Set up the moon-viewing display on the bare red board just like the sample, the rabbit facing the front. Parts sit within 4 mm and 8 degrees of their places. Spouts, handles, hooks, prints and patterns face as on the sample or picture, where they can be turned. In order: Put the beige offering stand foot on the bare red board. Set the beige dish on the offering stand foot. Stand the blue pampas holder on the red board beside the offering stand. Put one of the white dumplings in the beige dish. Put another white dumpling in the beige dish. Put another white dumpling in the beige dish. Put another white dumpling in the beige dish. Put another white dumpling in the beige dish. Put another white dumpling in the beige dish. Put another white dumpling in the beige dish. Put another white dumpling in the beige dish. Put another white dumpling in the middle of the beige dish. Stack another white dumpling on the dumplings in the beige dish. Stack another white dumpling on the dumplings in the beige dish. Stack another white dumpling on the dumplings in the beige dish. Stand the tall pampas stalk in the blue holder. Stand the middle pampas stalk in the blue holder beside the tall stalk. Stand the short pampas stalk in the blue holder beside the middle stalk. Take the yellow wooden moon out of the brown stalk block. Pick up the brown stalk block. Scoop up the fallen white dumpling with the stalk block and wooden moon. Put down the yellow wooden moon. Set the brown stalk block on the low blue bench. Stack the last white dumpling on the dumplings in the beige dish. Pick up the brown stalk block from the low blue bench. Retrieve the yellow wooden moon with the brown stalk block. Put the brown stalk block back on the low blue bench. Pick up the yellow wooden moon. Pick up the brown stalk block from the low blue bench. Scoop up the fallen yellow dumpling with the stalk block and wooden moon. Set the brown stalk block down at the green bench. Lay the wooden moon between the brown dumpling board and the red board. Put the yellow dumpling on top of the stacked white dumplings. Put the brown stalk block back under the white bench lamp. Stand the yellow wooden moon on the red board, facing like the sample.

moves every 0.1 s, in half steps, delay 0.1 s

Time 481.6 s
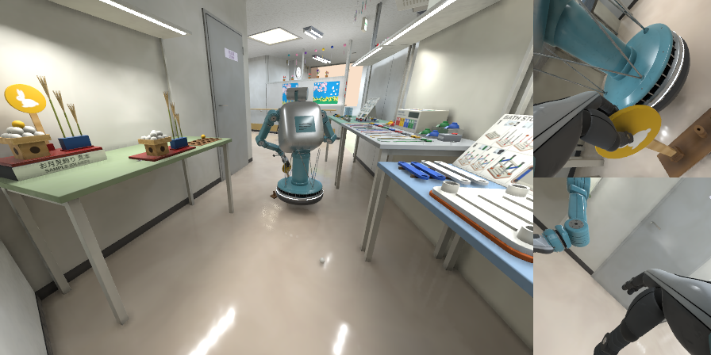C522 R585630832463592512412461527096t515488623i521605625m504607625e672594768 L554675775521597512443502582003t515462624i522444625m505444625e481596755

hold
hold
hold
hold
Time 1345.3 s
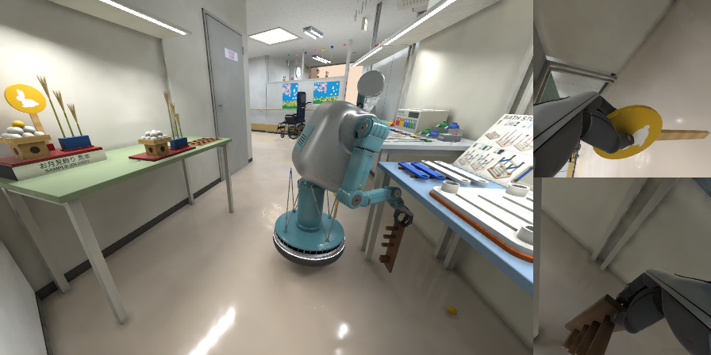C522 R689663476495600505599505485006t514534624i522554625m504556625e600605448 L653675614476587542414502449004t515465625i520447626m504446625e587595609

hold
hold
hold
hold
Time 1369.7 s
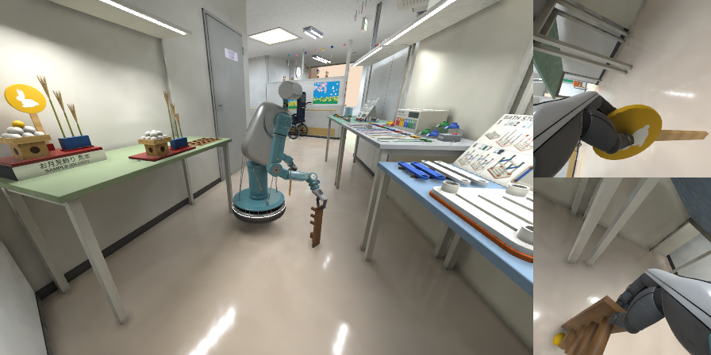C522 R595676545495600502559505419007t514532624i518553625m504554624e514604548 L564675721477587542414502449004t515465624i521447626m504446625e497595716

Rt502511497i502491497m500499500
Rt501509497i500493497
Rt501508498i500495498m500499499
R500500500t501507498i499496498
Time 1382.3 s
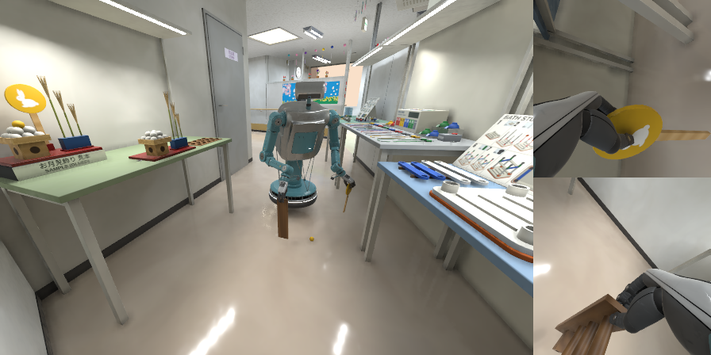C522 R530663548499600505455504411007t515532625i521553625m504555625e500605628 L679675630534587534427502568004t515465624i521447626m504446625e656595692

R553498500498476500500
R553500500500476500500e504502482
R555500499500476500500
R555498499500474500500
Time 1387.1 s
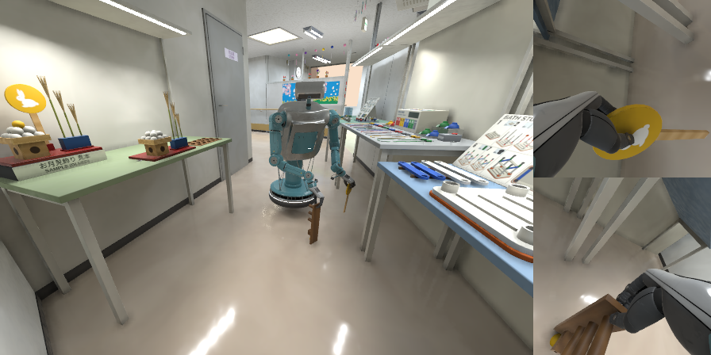C522 R591676551495600497554500416007t515532625i521553625m504555625e519606606 L679675630534587534427502568004t515465624i521447626m504446625e656595692

hold
hold
hold
B499500500
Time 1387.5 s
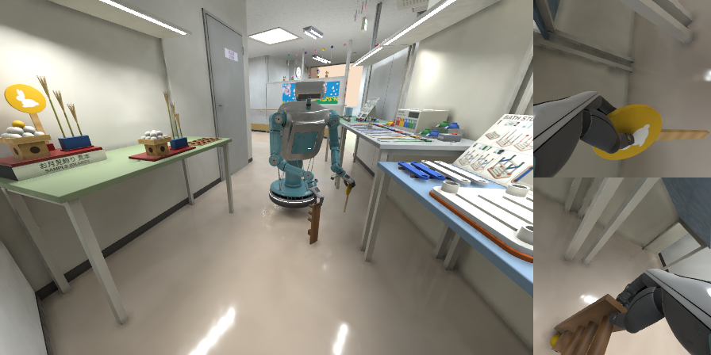C522 R591676551495600497553500416007t515532625i521553625m504555625e518606606 L679675630534587534427502568004t515465624i521447626m504446625e656595692

B498500500
B498499500
B498499500
B497499500
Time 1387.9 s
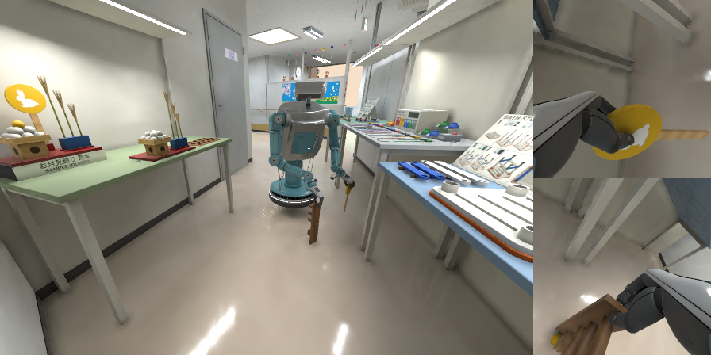C522 R591676552495600497553500416007t515532625i521553625m504555625e518606606 L679675630534587534427502568004t515465624i521447626m504446625e656595692

B497499500
B497499500
B496499500
B495498500
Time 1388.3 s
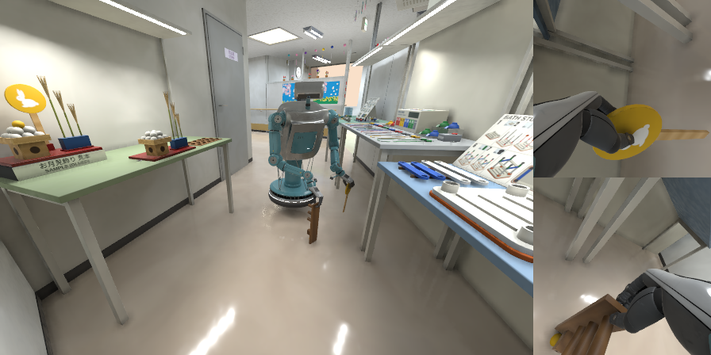C522 R590676553495600497553500416007t515532625i521553625m504555625e517606607 L678675631534587534427502568004t515465624i521447626m504446625e655595693

B495498500
B495498500
B495498500
Lt500485495 B494498500
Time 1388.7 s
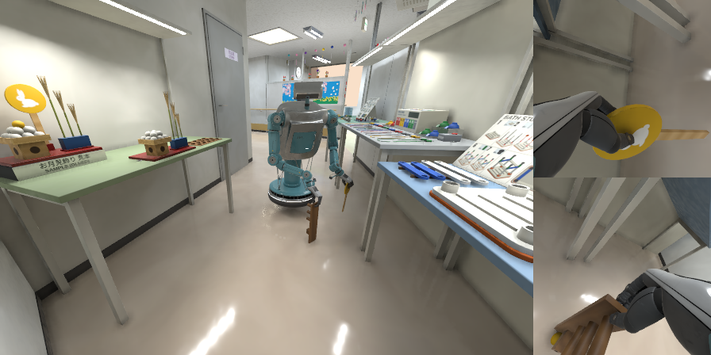C522 R589676555495600497553500416007t515532625i521553625m504555625e516606609 L677675633534587534427502568004t515465624i521447626m504446625e654595695

B494498500
B494498500
Rt501519493m500495498 B493498500
B492497500
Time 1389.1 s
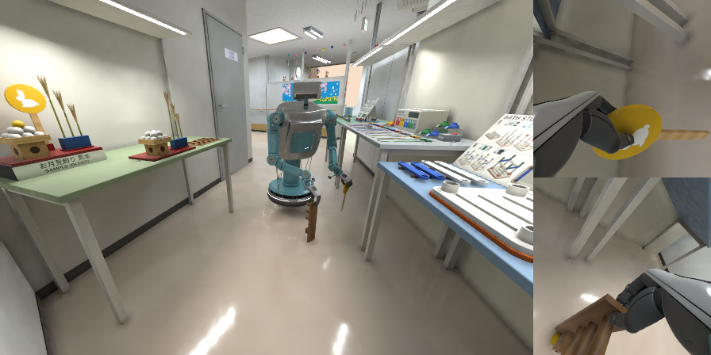C522 R587676557495600497553500416007t515532625i521553625m504555625e514606612 L675675635534587534427502568004t515465624i521447626m504446625e652595697

B492497500
B492497500
B492497500
B491497500
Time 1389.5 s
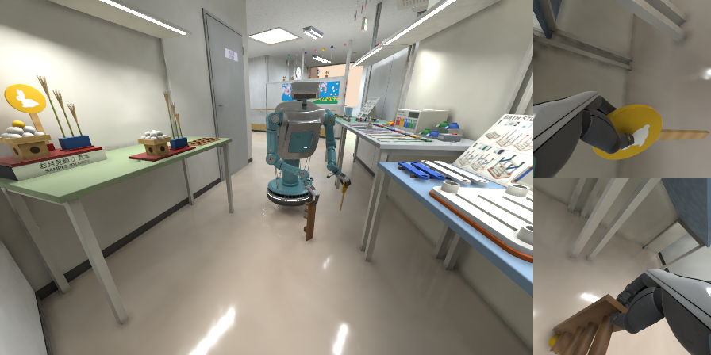C522 R585676560495600497553500416007t514532624i521553625m504555625e512606615 L673675638534587534427502568004t515465624i521447626m504446625e650595700

B491497500
B491497500
B490496500
B489496500
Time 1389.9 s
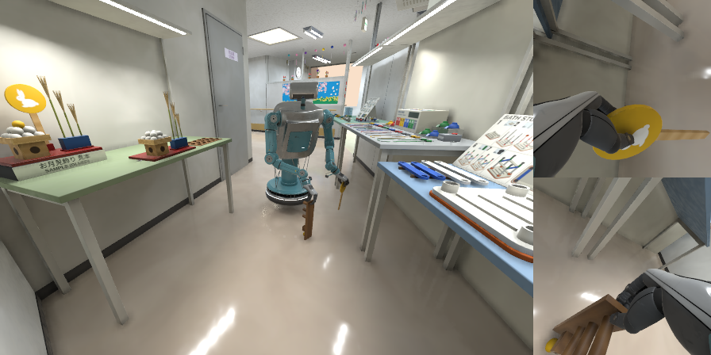C522 R582676563495600497553500416007t514532624i521553625m504555625e510606618 L670675642534587534427502568004t515465624i521447626m504446625e647595704

B489496500
B490496500
B489496500
B488496500
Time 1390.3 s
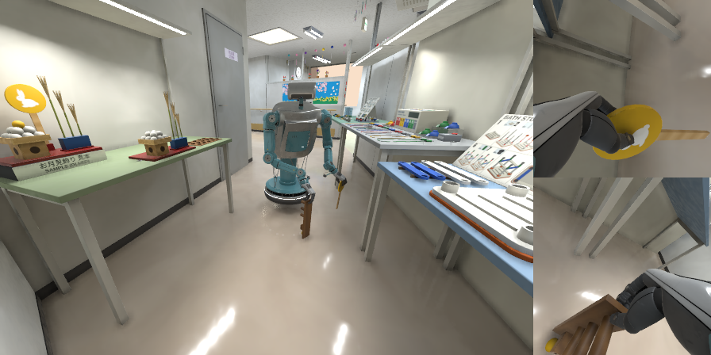C522 R579676567495600497553500416007t514532624i521553625m504556625e507606622 L667675646534587534427502568004t515465624i521447626m504446625e644595708

B488496500
B488496500
B488496500
B488496500
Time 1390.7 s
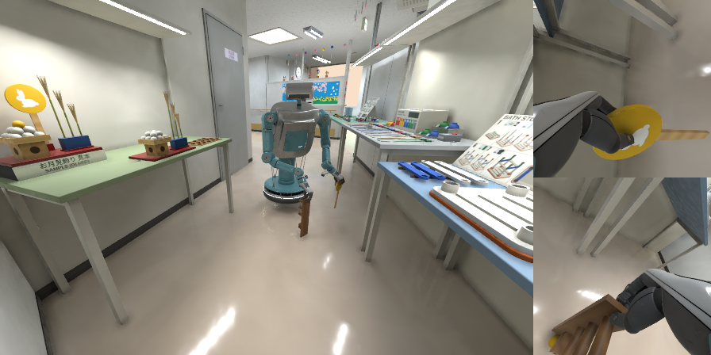C522 R576676572495600497553500416007t514532624i521553625m504556625e503606626 L664675650534587534427502568004t515465624i521447626m504446625e641595712

B487495500
B487495500
B487495500
B486496500
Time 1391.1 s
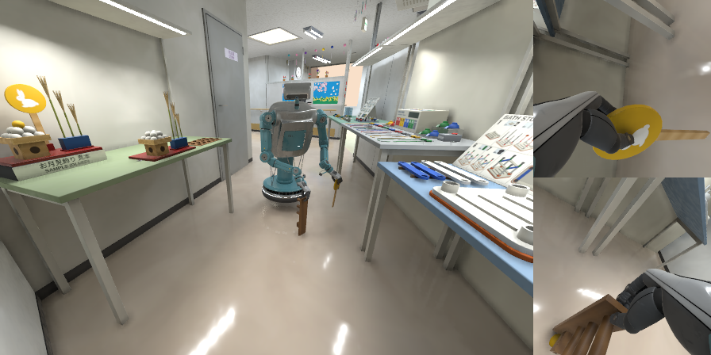C522 R572676577495600497553500416007t514532624i521553625m504555625e500606631 L660675655534587534427502568004t515465624i521447626m504446625e637595717

B486495500
B486495500
Rt503519494m501494497 B486495500
B485495500
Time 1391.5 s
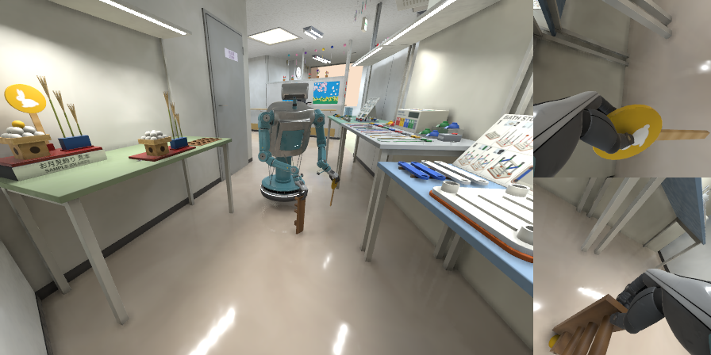C522 R569676582495600497553500416007t514532624i521553625m504556625e496606636 L656675660534587534427502568004t515465624i521447626m504446625e633595722

B485495500
B485495500
B485495500
B485494500
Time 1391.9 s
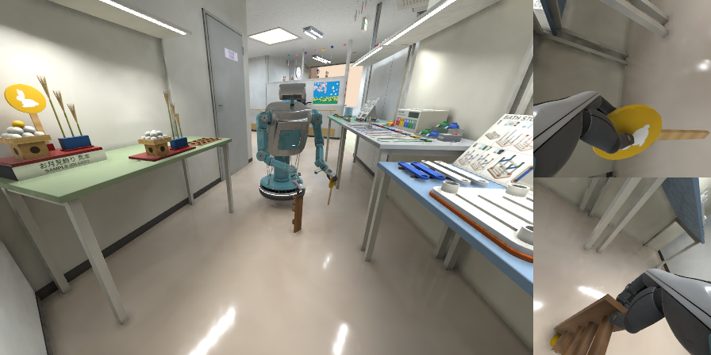C522 R564676587495600497553500416007t514532624i522553625m505555625e492606642 L652675666534587534427502568004t515465624i521447626m504446625e629595728

B485494500
B485494501
B484495501
B484495500
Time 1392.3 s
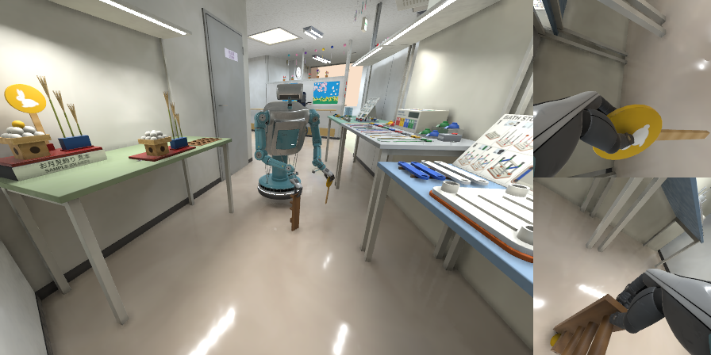C522 R560676593495600497554500416007t514532624i522553625m505555625e487606647 L648675671534587534427502568004t515465624i521447626m504446625e625595733

B484494500
B484494500
B484494500
B484495500
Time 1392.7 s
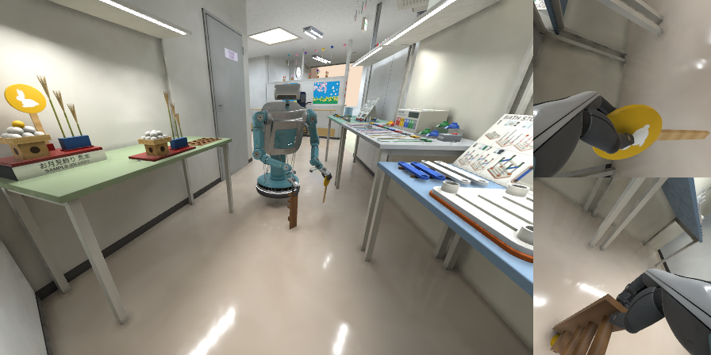C522 R556676599495600497554500416007t515532624i522553625m505555625e483606653 L643675677534587534427502568004t515465624i521447626m504446625e620595740

B484494500
B484494500
B483494500
B483494500
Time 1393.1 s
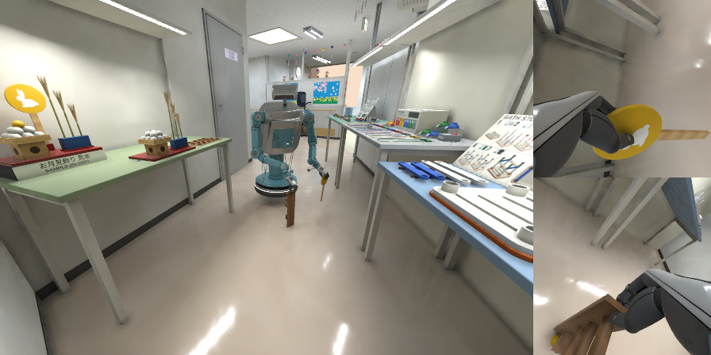C522 R551676605495600497554500416007t515532624i522553625m505555625e478606659 L639675683534587534427502568004t515465624i521447626m504446625e616595746

B483494500
B484494500
B484495500
B483495500
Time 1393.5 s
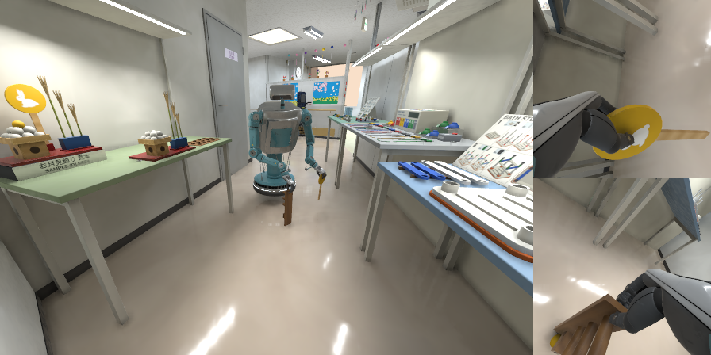C522 R546676611495600497554500416007t515532624i522553625m505555625e474606666 L634675690534587534427502568004t515465624i521447626m504446625e611595752

B483494500
B483494500
B484494500
B484494500
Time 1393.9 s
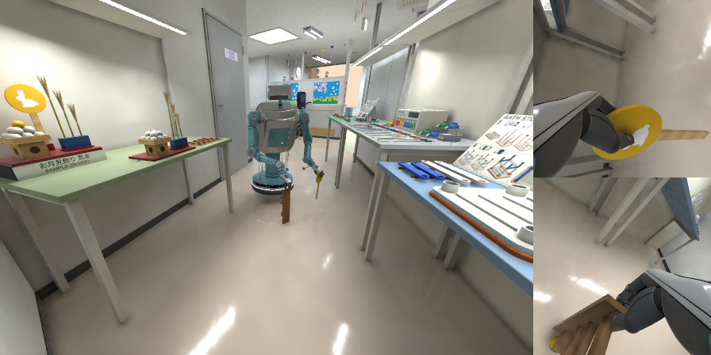C522 R542676618495600497554500416007t515532624i522553625m505555625e469606672 L630675696534587534427502568004t515465624i521447626m504446625e607595758

B484494500
B483494500
B483494500
B484494500
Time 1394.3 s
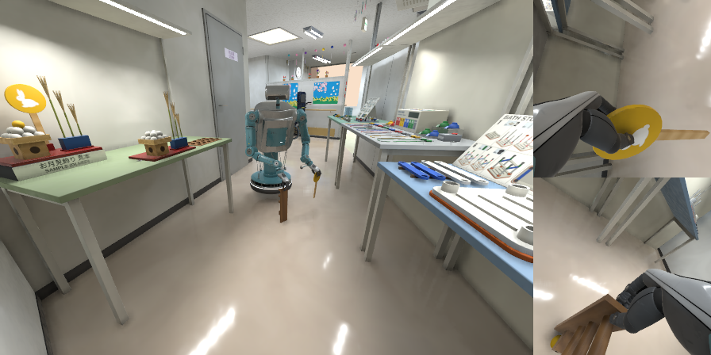C522 R537676624495600497554500416007t515532624i522553625m505555625e464606678 L625675702534587534427502568004t515465624i521447626m504446625e602595764

B484494500
B484495501
B484495501
B484494500
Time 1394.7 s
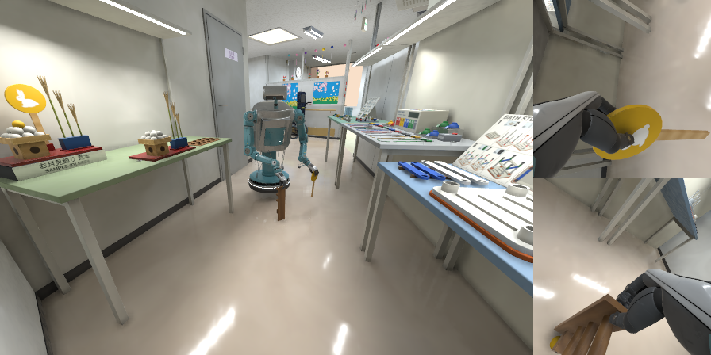C522 R533676630495600497554500416007t515532624i522553625m505555625e460606684 L620675708534587534427502568004t515465624i521447626m504446625e597595771

B484494500
B484494500
B484495500
B485495500
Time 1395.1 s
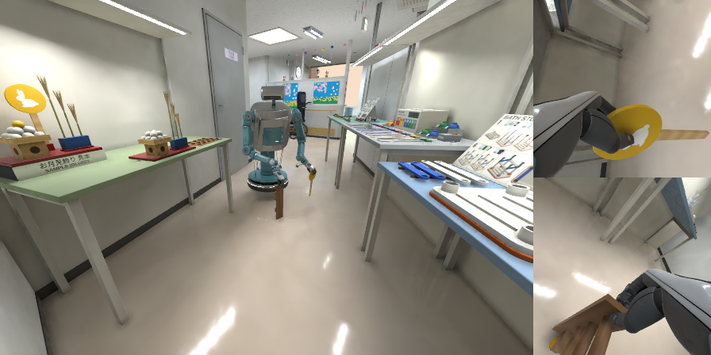C522 R528676636495600497554500416007t515532624i522553625m505555625e455606690 L616675715534587534427502568004t515465624i521447626m504446625e593595777

B485495500
B485494500
B485494500
B485495500
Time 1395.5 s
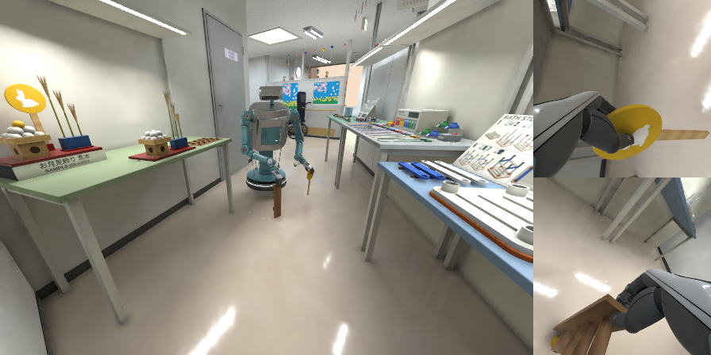C522 R524676642495600497554500416007t515532624i522553625m505555625e451606696 L612675720534587534427502568004t515465624i521447626m504446625e588595782

B486495500
B486495500
Rt504520494 B486495500
B486495500
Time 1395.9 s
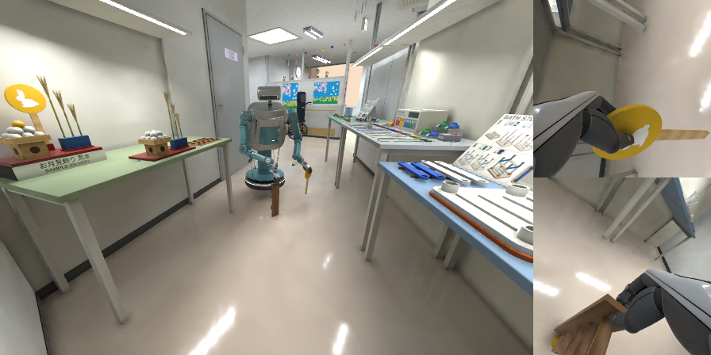C522 R520676647495600497554500416007t515532624i522553625m505555625e447606701 L607675726534587534427502568004t515465624i521447626m504446625e584595788

B486495500
B487496500
B487496500
B487495500
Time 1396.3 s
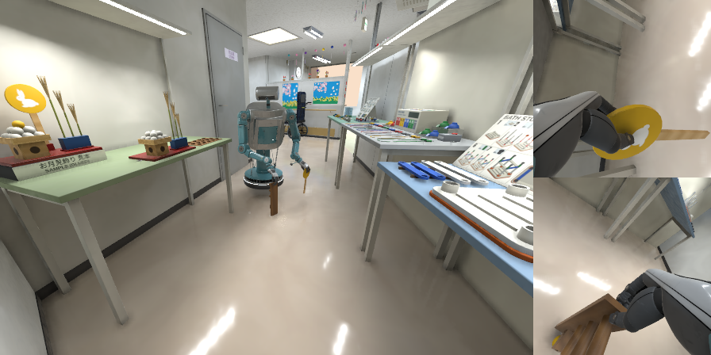C522 R516676652495600497554500416007t515532625i522553625m505555625e443606706 L604675731534587534427502568004t515465624i521447626m504446625e580595793

B487495500
B488496500
B488496500
B488496500
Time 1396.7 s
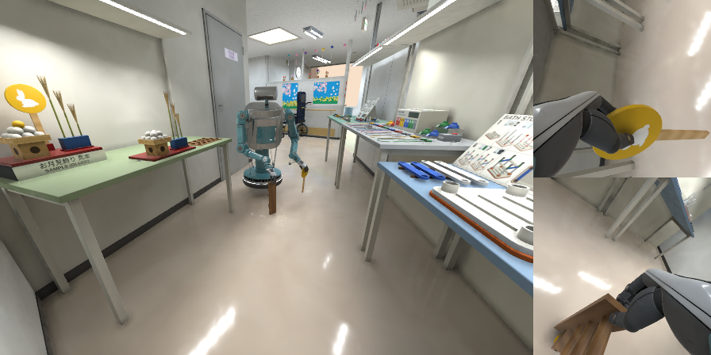C522 R512676657495600497554500416007t515532625i522553625m505555625e439606711 L600675736534587534427502568004t515465624i521447626m504446625e577595798

B489496500
B489496500
B489496500
B489496500
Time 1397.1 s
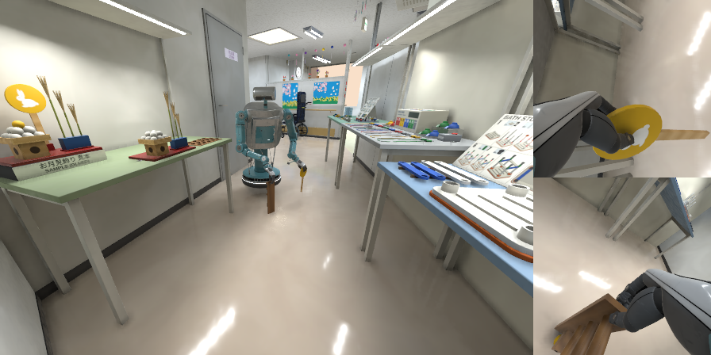C522 R509676661495600497554500416007t515532625i522553625m505555625e436606716 L597675740534587534427502568004t515465624i521447626m504446625e574595802

B490496500
B491497500
B491497500
Rt502519493 B491497501
